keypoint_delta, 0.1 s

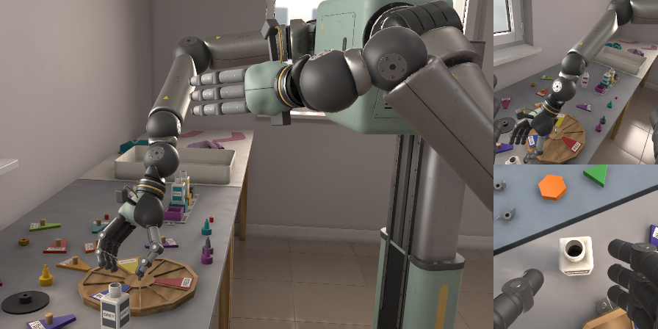R -226 437 949, -22 80 -56, -93 0 37, 56, tips 0 -38 145, 23 36 147, 0 36 147, -23 36 147. L -10 79 840, -50 16 85, 86 -4 51, 126, tips 0 76 145, 23 -74 147, 0 -74 147, -23 -74 147. Base. Camera 585, 1 23 97, 100 -4 0

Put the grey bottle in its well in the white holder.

R497516494504500499496500502t500500500i500500500m500500500r500499500 L500500500500500500500500500 B500500500
